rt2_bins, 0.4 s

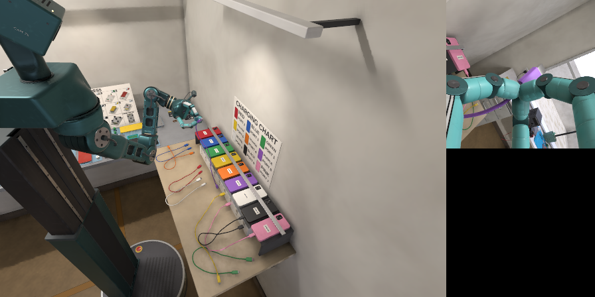R 392 232 488, 68 -72 -11, -59 -63 50, 0, tips 0 -9 137, 5 3 135, -8 5 137. Base. Camera 445 -524 1016, 5 74 -67, 100 -4 3

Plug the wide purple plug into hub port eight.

0 124 123 115 132 132 120 255 128 128 128 128 128 128 128 128 128 128 128 128
